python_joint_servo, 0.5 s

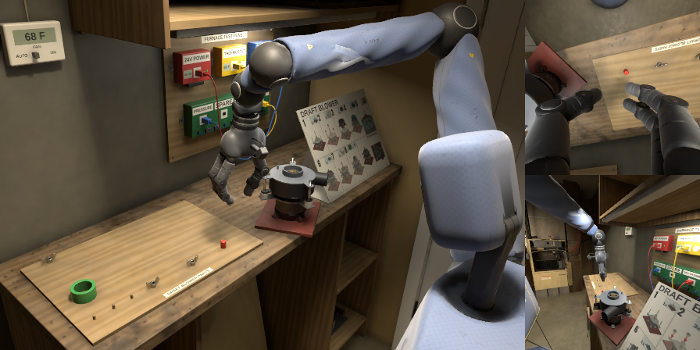R joints 152 28 -122 114 -70 42 95, 637 -125 156, 12 -2 -99, 28 96 2, 37, tips 0 -29 176, 15 30 177, -15 30 178. Torso joints 358. Base. Camera -30 583 654, 58 -70 -42, -76 -65 4
arm.servo_j([2.658, 0.491, -2.128, 1.988, -1.224, 0.740, 1.663])
arm.gripper.move(0.037)
arm.move_thumb(0.000, -0.029, 0.176)
arm.move_index(0.015, 0.030, 0.177)
arm.move_middle(-0.015, 0.030, 0.178)
torso.move(0.358)
base.move(0.000, 0.000, 0.000)

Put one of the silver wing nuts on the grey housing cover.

arm.servo_j([2.523, 0.340, -2.036, 1.994, -1.108, 0.601, 1.916])
arm.gripper.move(0.040)
arm.move_thumb(0.000, -0.032, 0.176)
arm.move_index(0.015, 0.030, 0.178)
arm.move_middle(-0.015, 0.030, 0.177)
